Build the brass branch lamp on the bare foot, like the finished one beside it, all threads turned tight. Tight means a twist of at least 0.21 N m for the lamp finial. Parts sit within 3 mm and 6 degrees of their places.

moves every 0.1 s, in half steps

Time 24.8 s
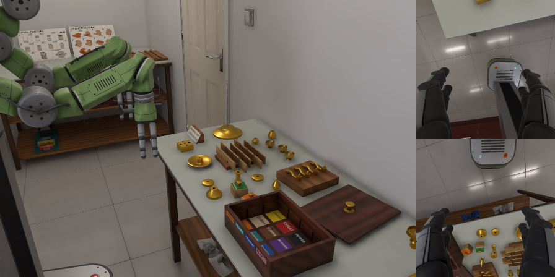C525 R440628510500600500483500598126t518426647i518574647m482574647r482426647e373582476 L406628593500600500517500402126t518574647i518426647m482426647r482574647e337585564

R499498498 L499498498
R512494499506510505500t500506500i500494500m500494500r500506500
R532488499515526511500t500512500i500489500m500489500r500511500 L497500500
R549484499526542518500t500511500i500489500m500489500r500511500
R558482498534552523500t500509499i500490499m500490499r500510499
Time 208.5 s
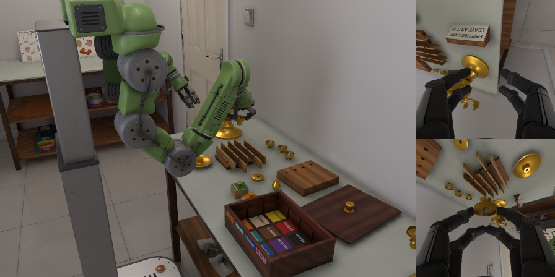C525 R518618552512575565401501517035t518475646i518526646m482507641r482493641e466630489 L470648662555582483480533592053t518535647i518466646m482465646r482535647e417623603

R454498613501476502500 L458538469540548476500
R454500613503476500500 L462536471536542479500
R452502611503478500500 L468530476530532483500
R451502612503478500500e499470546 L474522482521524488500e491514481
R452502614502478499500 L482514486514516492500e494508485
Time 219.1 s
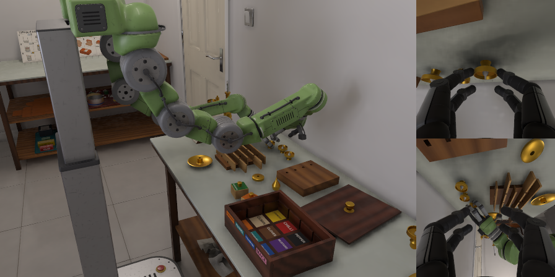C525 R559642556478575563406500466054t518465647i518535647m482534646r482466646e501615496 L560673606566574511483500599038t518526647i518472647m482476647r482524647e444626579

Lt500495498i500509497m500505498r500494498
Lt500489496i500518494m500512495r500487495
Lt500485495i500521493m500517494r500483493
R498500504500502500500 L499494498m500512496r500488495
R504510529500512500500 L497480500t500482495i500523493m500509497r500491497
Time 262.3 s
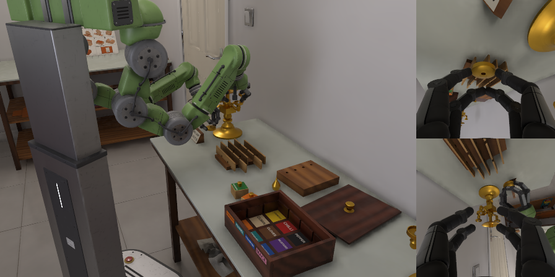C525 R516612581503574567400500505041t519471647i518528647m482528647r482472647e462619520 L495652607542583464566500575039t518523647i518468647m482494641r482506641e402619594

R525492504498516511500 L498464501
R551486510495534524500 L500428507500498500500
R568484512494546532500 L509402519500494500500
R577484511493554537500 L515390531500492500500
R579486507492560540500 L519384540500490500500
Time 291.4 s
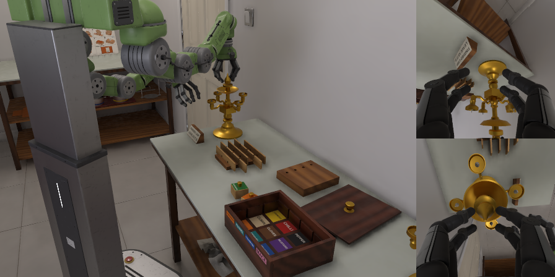C525 R511614652500600501409500458036t518474646i518526647m482526646r482474646e479577586 L470643662548583472551499586058t518537647i518463647m482463647r482537647e397610618

R482498486500384500500
R485496483499384498500
R489498478499384498500
R492498476500384500500
R495498476500388500500
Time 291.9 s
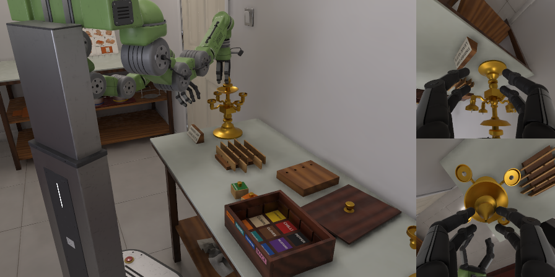C525 R509613648500600500495500400036t518474646i518526647m482526646r482474646e477579583 L470643662548583472551499586058t518537647i518463647m482463647r482537647e397610618

R499498481500410500500
R501498487500436500500e499480488 Le502500503
R501498492500466500500
hold
hold
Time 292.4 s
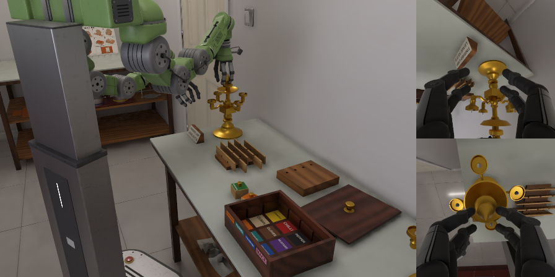C525 R509614646500600500535500406036t518474646i518526647m482526646r482474646e477577580 L470643662548583472551499586058t518537647i518463647m482463647r482537647e397610618

hold
R498498497
hold
hold
R498498497
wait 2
R498498497500504500500t500505500i500494500m500495500r500505500
R499498498500512500500t500511500i500489500m500489500r500511500
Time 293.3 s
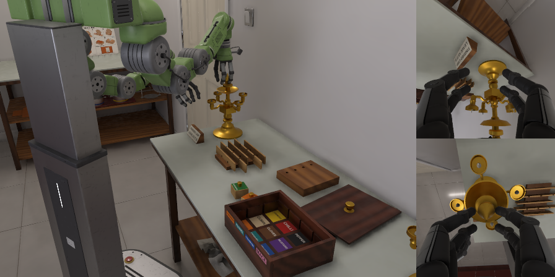C525 R509614646500600500532500405031t518477646i518524647m482524646r482477647e476577580 L470643662548583472551499586058t518537647i518463647m482463647r482537647e397610618

R498498501500530500500t500511500i500488500m500488500r500511500
R496498505500550500500t500501499i500495498m500497499r500503499
R497498510500580500500t500506496i500487494m500493496r500508496
R499500513501604502500t500512494i500479490m500486492r500514492
R503498515501614502500t500513494i500478491m500485493r500515493
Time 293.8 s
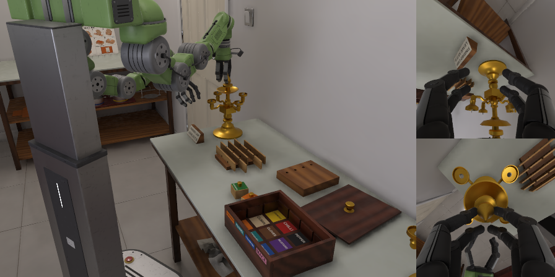C525 R509614649499600500465500407024t518480646i518520646m482507641r482493641e476572581 L470643662548583472551499586058t518537647i518463647m482463647r482537647e397610618

R507496513500616500500t501516494i500476491m500488495r500512495
R510496510500616500500
R511496509502616499500e510482510
R515496504502616499500t500516494e511494512
R514496499500616500500e511492509
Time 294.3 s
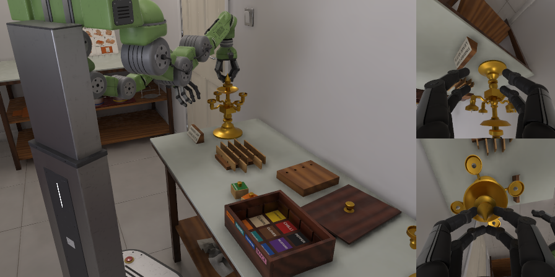C525 R513614652500600500401500488024t519480646i518520646m482506641r482494641e478565583 L470643662548583472550499586058t518537647i518463647m482463647r482537647e397611618

R515496497500616500500e512490506
R514496492500618500500e512496503
R513496488500618500500e512500499
R511496485500616500500e509500496
R507496483500616500500e507504493
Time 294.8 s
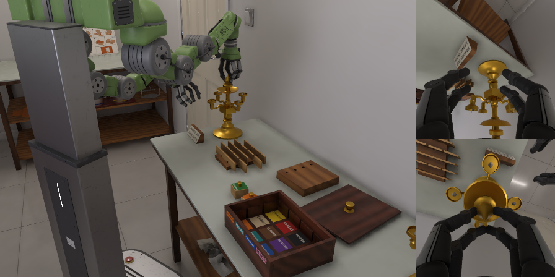C525 R517614650500600500443500582024t518480646i518519646m482506641r482494641e481565583 L470643662548583472551499586058t518537647i518463647m482463647r482537647e397611618

R503498480501618502500e506508491
R499496478501618502500e502506489
R496498478500616500500e501508492
R490498480500616500500e497508490
R486496481501618502500e499510491
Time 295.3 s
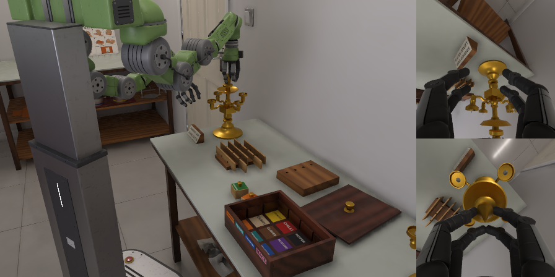C525 R518614645500600500547500588024t518480646i518519647m482506641r482494641e480568579 L470643662548583472551499586058t518537647i518463647m482463647r482537647e397611618

R484498485501618502500
R481498487500616503500e493502493
R479498491500618503500e493508497
R478496494500618500500e492508499
R477496499500616500500e490504500
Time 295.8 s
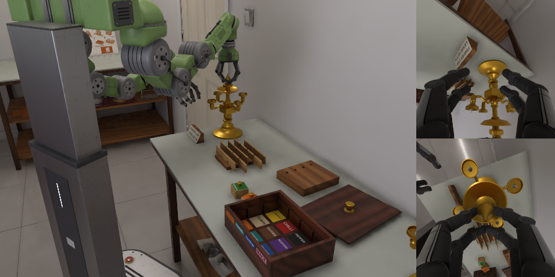C525 R513614643500600500600500499023t518480646i518519647m482506641r482494641e478570576 L470643662548583472551499586058t518537647i518463647m482463647r482537647e397611618

R477498502500612500500e492496503
R482496503501590502500e495492504
R488498504501564502500e499498506
R491498501500534500500e500502507
R496496501
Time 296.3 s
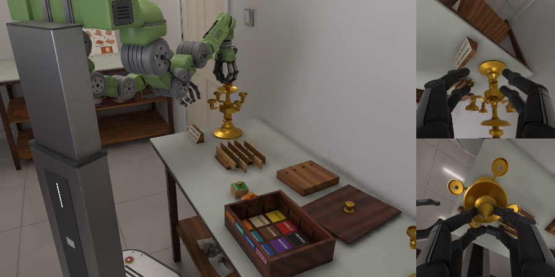C525 R510614644500600500581500441023t518481646i518520647m482506641r482494641e476570577 L470643662548583472551499586058t518537647i518463647m482463647r482537647e397611618

hold
hold
R498498497500500500500
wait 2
R499498498
R498498497500500500500
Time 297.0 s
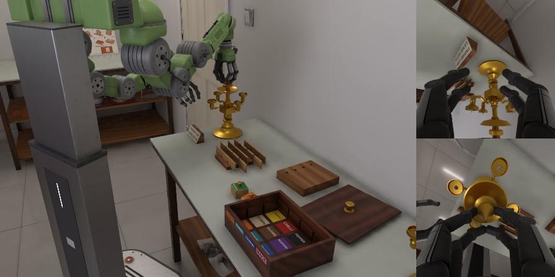C525 R510614644500600499581500441023t518481646i518520647m482506641r482494641e476569577 L470643662548583472551499586058t518537647i518463647m482463647r482537647e397611618

hold
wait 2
Ri500477491m500494497r500506497
R499498498502494499500t500508498i500489497m500498499r500502499
R499496498503486500500t500499500i500500501m500501500r500499500
R502496496501470502500i500501500m500502500r500498500
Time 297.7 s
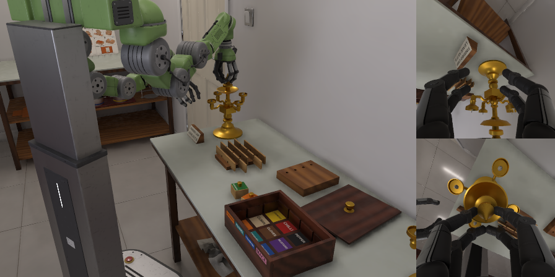C525 R510614644500600500583500445026t518480646i518522648m482507641r482494641e476570577 L470643662548583472551499586058t518537647i518463647m482463647r482537647e397611618

R506498495500448500500t500498500i500501499m500503500r500497500
R511500495500420500500t500498500i500501499m500503500r500497500
R514500495500396500500t500497499i500502499m500503500r500497500
R516498498502386499500t500496500i500504500m500511503r500488503
R517498500502382499500m500513504r500487504e515504511
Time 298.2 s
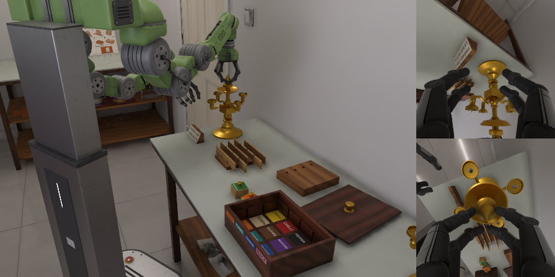C525 R514614643500600500598500519033t518476646i518525647m482513642r482488642e478573578 L470643662548583472551499586058t518537647i518463647m482463647r482537647e397611618

R515498504500384500500i500501500m500511504r500488504e513492511
R513498508500384500500m500507502r500493502e511486512
R510498510500382500500m500504501r500496501e512496516 Le502496503
R507498513502382499500
R502498513502382499500r500498501
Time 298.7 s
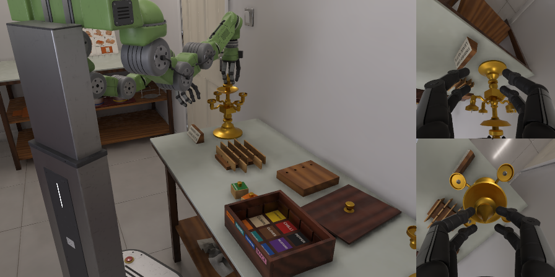C525 R517614646499600500528500596036t518474646i518526647m482525646r482475646e481572581 L470643662548583472551500586058t518537647i518463647m482463647r482537647e397611618

R499498516502384499500
R493498515502384499500
R489498513500382500500
R487498509500384500500
R485498506502384499500
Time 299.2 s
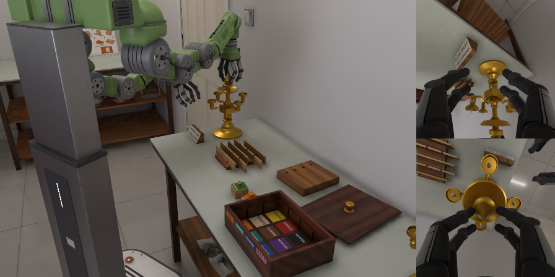C525 R516614651499600500428500569036t518474646i518526647m482525646r482474647e482572585 L470643662548583472551499586058t518537647i518463647m482463647r482537647e397611618

R481498504502384499500
R478498501502382499500
R480498497502384499500
R481498491500384500500
R482498489500384500500e492506496 Le502500503
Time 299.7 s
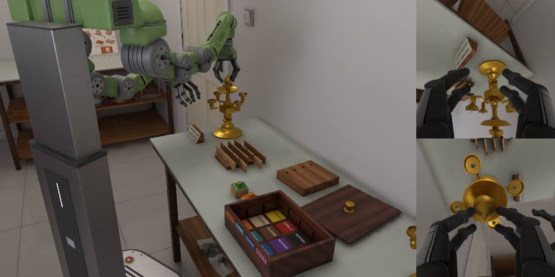C525 R512614652500600500405500468036t518474646i518526647m482525646r482474647e479577586 L470643662548583472551499586058t518537647i518463647m482463647r482537647e397611618

R482498486500384500500
R486498481500384500500
R489498478502384499500
R494498478502384499500
R495500476499388498500
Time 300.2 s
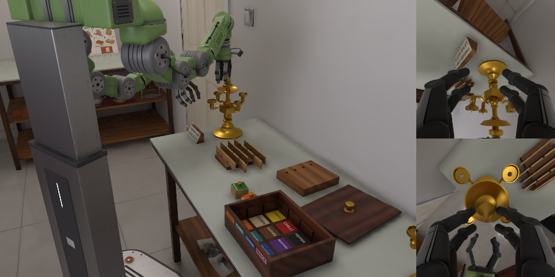C525 R509614649500600501484501401036t518474646i518526647m482525646r482474647e477580583 L470643662548583472551499586058t518537647i518463647m482463647r482537647e397611618

R499498481499408498500
R499498486500436500500
R499498491500468500500
R499498496500490500500
hold
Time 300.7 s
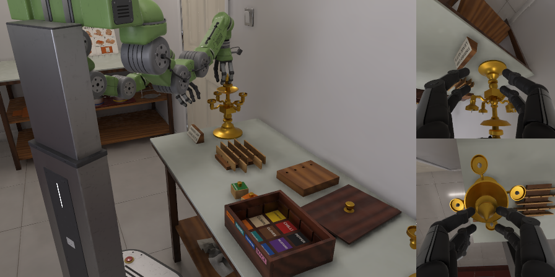C525 R509614646500600500535500406036t518474646i518526647m482525646r482474647e477579581 L470643662548583472551499586058t518537647i518463647m482463647r482537647e397611618

hold
R498498497500504500500t500502500i500496500m500498501r500503500
R498498497500512500500t500508500i500491500m500493501r500509500
R497498500500530500500t500512500i500488500m500489500r500512500e500484500 Le502500503
R497498502500552500500t500501500i500496499m500497499r500503499
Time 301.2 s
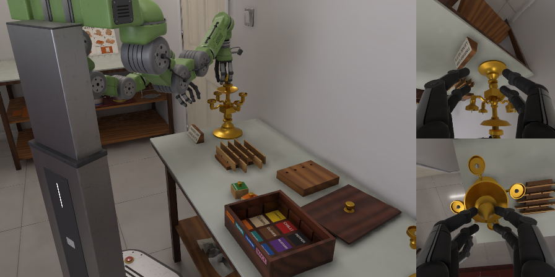C525 R509614647500600500524500403026t518480647i518522648m482519647r482481647e477578581 L470643662548583472551499586058t518537647i518463647m482463647r482537647e397611618

R497498510500580500500t500503497i500489495m500493496r500507496
R499498513501602502500t500510494i500481491m500487493r500513493
R503496515501614502500t500514494i500479490m500484492r500516492
R508496514500616500500t500515495i500477491m500486495r500514495
R510496510500616500500t500516495m500492498
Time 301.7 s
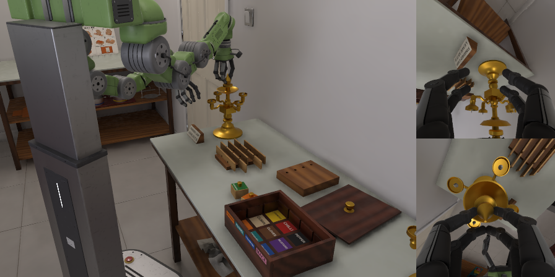C525 R510614651499600500437499423024t518480645i518520646m482506640r482494641e477570583 L470643662548583472551499586058t518537647i518463647m482463647r482537647e397611618

R513496508502616499500t500515495r500507498
R514496505500616500500e509478509
R514496499500618500500e513488511
R515496497500616500500e512496506
R514496492500616500500e512496503
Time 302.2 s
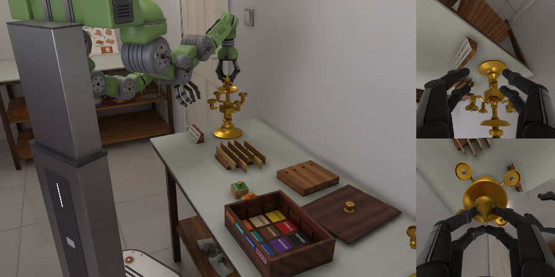C525 R514614652500600500402500520024t518480646i518520646m482506642r482494642e479565584 L470643662548583472551499586058t518537647i518463647m482463647r482537647e397611618

R513496488500618500500e512496499
R511496485500616500500e509498496
R507496483500616500500e508504494
R503496480501616502500e505506494
R499496478501616502500e503508490
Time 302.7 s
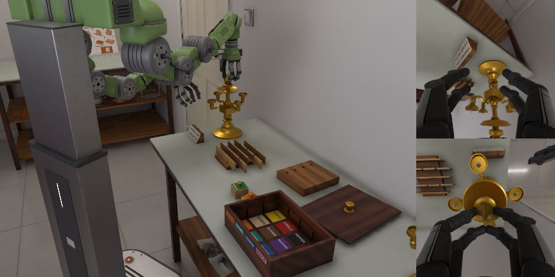C525 R518614649500600500473500596024t518480646i518519646m482506642r482494642e481566582 L470643662548583472551499586058t518537647i518463647m482463647r482537647e397611618

R496496478501618502500e501508492
R492496479500618500500e499510491
R489496481500616500500e496504491 Le502500503
R484498485501616502500e494506492
R481498487501616502500e495510494
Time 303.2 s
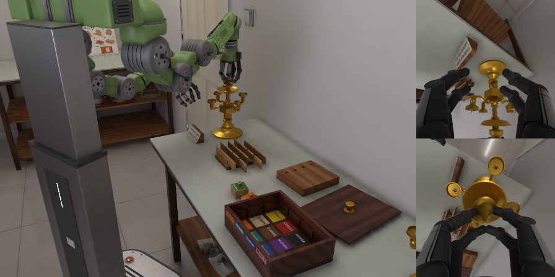C525 R517614644500600500573500569024t518480646i518519647m482506642r482494642e479569578 L470643662548583472551499586058t518537647i518463647m482463647r482537647e397611618

R480496490501616502500t501517493e492506496
R478496494501616502500e493502497
R476496498500618500500e491502501
R477496502500614500500e494502505
R482496503501590502500
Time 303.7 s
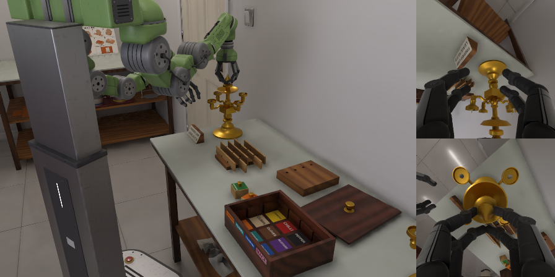C525 R512614643500600500595500468024t519480646i518520647m482506642r482494642e477570576 L470643662548583472551499586058t518537647i518463647m482463647r482537647e397611618

R488496504501562502500
R492496503500532500500
hold
hold
R499498498500500500500
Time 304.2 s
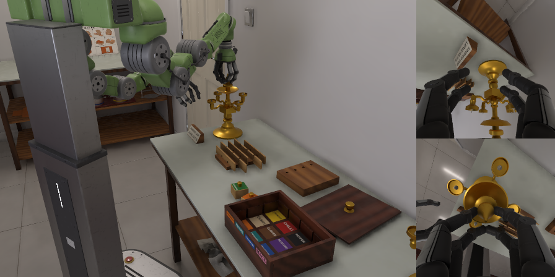C525 R510614644500600500581500442024t519481646i518520647m482506642r482494642e476568576 L470643662548583472551499586058t518537647i518463647m482463647r482537647e397611618

hold
hold
hold
R499498498502494499500t500513495i500480492m500494497
R500496497502486499500t500505498i500491497m500497499r500503499
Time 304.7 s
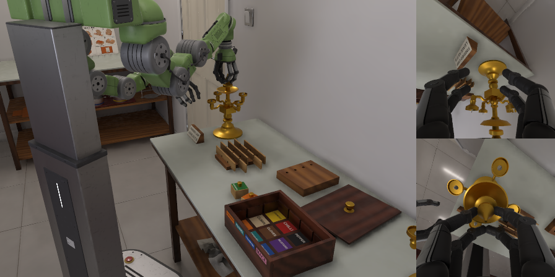C525 R510614644500600500582500443024t519481646i518521647m482506642r482494642e476568576 L470643662548583472551499586058t518537647i518463647m482463647r482537647e397611618

R502496496501468502500t500499500i500501500m500501500r500499500
R506496495501446502500t500499500r500499500
R511496495502418499500t500498500i500501500m500502500r500498500
R514498495502394499500t500498500i500501500m500502500r500498500e511524509 Le502496503
R515500497500384500500t500496500i500504500m500505501r500495501e514514509
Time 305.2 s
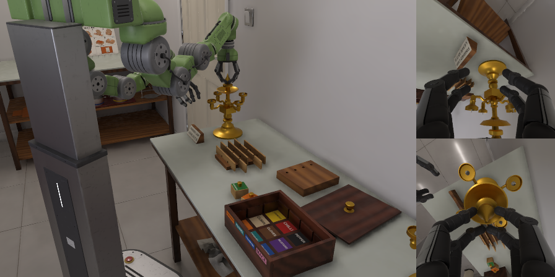C525 R513614643500600501600500509030t519478646i518524647m482509642r482491642e478571577 L470643662548583472551499586058t518537647i518463647m482463647r482537647e397611618

R517500500500384500500t500496501i500504500m500512503r500487503e514502512
R515498504499384498500t500498500i500502499m500514503r500486503
R513498508502384499500t500499500m500512503r500488503e512498516 Le502498503
R508498511502382499500
R507498513502382499500m500504501r500496501
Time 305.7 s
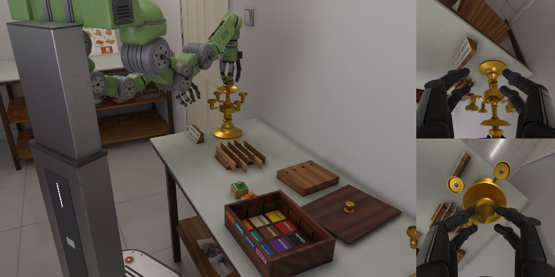C525 R517614646500600500538500592036t519474646i518526646m482524646r482476646e481572580 L470643662548583472551499586058t518537647i518463647m482463647r482537647e397611618

R502498513500384500500
R499498513500384500500
R493498515502382499500
R489498513502384499500
R487498509502384499500
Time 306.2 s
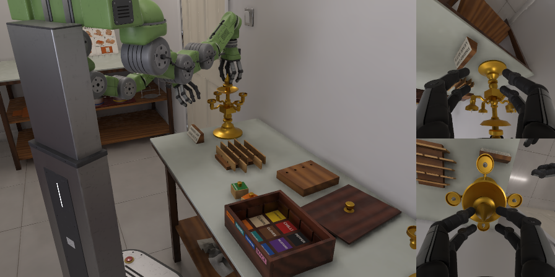C525 R517614651499600500436500577036t519474646i518526646m482525646r482475646e482573584 L470643662548583472551499586058t518537647i518463647m482463647r482537647e397611618

R485498506502384499500
R481498504500384500500
R478498501499382498500
R480498497502382499500
R481500491502384499500
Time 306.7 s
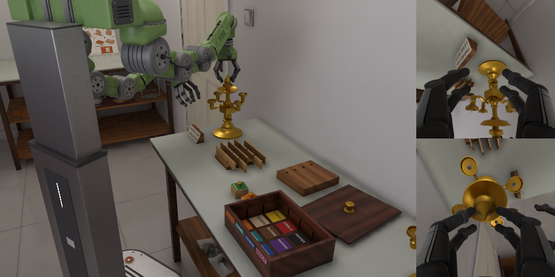C525 R512614652500600500402500478036t519474646i518526646m482525646r482475646e480575586 L470643662548583472551499586058t518537647i518463647m482463647r482537647e397611618

R482498489500384500500
R484496485500384500500e493504493 Le502500503
R486498481500384500500
R488498479500382500500
R491500477500382500500
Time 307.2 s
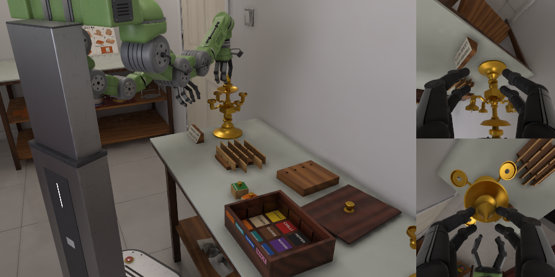C525 R509614649500600500474500403036t519474646i518526646m482525646r482475646e478579584 L470643662548583472551499586058t518537647i518463647m482463647r482537647e397611618

R496498478502388499500
R500498480500410500500
R501498484500438500500
R500498490500468500500
R498498494500490500500
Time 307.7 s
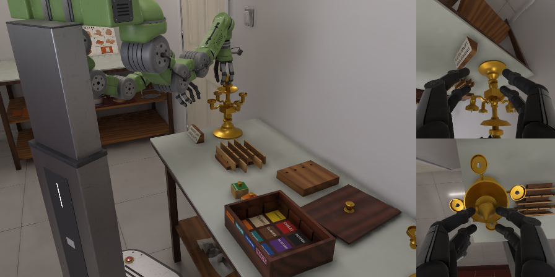C525 R509614646500600500534501406036t519474646i518526646m482525646r482474646e477580581 L470643662548583472551499586058t518537647i518463647m482463647r482537647e397611618

hold
hold
R498498497500504500500t500502500i500498500m500498500r500502500
R499498498500512500500t500508500i500493500m500493500r500508500
R498498501500530500500t500511500i500489500m500489500r500511500
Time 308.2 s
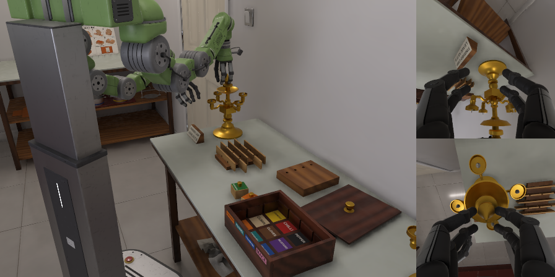C525 R509614646500600500528500404028t519479647i518523646m482522646r482479646e477579581 L470643662548583472551499586058t518537647i518463647m482463647r482537647e397611618

R496498505500550500500t500507500i500492500m500493500r500507500
R497498510500576500500t500506497i500489496m500491496r500509496
R498500511500598500500t500517491i500472486m500478488r500522488
R502498513500610500500t500528484i500459475m500466478r500534478
R505496514500612500500i500460477m500474484r500526483
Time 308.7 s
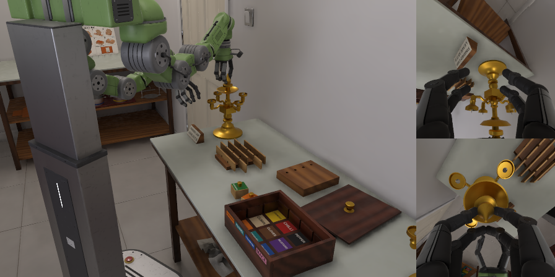C525 R509614650499600500448499415023t519482646i518520646m482505640r482495640e477574583 L470643662548583472551499586058t518537647i518463647m482463647r482537647e397611618

R507496510502610499500t500531484i500458476m500475485r500525485
R510496507502610499500
R512496503500612500500e508454504 Le502500503
R513496501500610500500e512468506
R513496498500610500500e511490505
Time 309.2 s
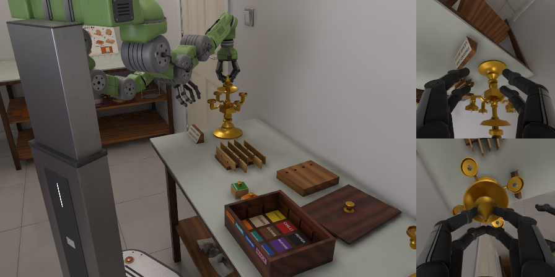C525 R514614652500600500400500500022t519482646i518520646m482505640r482495641e479565584 L470643662548583472551499586058t518537647i518463647m482463647r482537647e397612618

R513496493500612500500e512496503
R513496491501612502500e510496500
R509496489502612499500e510500497
R507496485500612500500e506502495
R505496484501612502500e506504495
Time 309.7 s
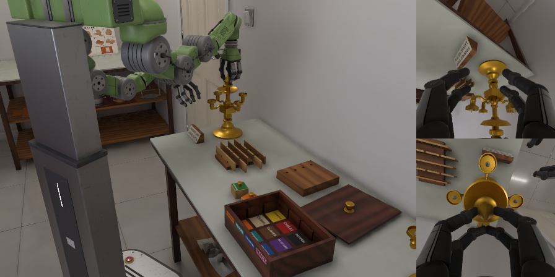C525 R518614650500600500450500587022t518481646i518520646m482505640r482495641e481565583 L470643662548583472551499586058t518537647i518463647m482463647r482537647e397612618

R501496482501610502500e504506492
R499496481500612500500e501506492
R494496482500612500500e499504491 Le502500503
R490496483501612502500e499508491
R488496484501612502500e496508491
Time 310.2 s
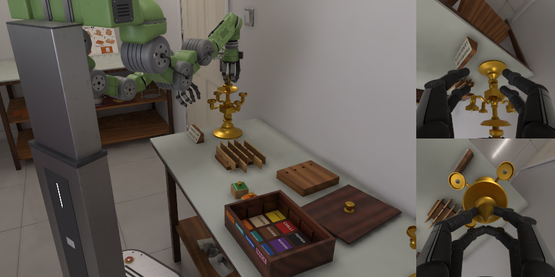C525 R517615645500600500550500587022t518481646i518520646m482505640r482495641e480568579 L470643662548583472551499586058t518537647i518463647m482463647r482537647e397612618

R485496486501610502500e494506492
R482496489500610500500e494506495
R481496491500612500500e491504494 Le502500503
R479496495501612502500e493502497
R479496498501608502500e493502500
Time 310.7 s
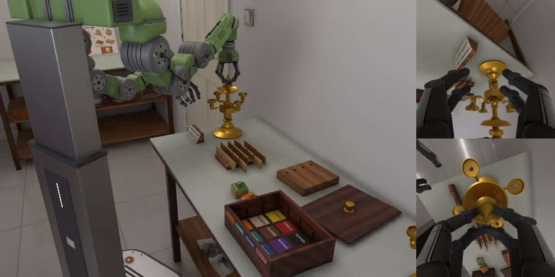C525 R513615643500600500600500502022t518482646i518520646m482505640r482495641e478570576 L470643662548583472551499586058t518537647i518463647m482463647r482537647e397612618

R483496500500588500500e495500504
R488496501500562500500e498502504
R493496500500532500500
hold
R497496500502502499500
